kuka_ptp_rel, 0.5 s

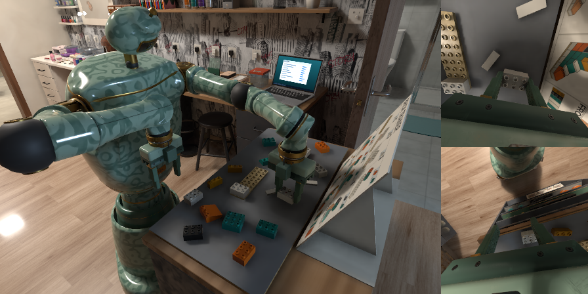R joints 125 37 -101 138 -106 95 -104, 347 -121 76, -1 0 -100, 11 99 0, 66. L joints 101 -4 -77 37 117 -118 -19, 657 31 50, 0 1 -100, 99 -16 0, 47. Torso joints 209. Base. Camera 856 -522 544, -52 68 -51, 81 59 -5

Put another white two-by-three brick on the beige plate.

R: PTP_REL {A1 0.13, A2 0.04, A3 0.11, A4 0.03, A5 0.12, A6 0.08, A7 -0.04}
L: PTP_REL {A1 3.33, A2 15.38, A3 -7.09, A4 39.51, A5 11.43, A6 0.42, A7 32.12}
L: GRIP(36.9)
SET_torso({t1 -0.8})
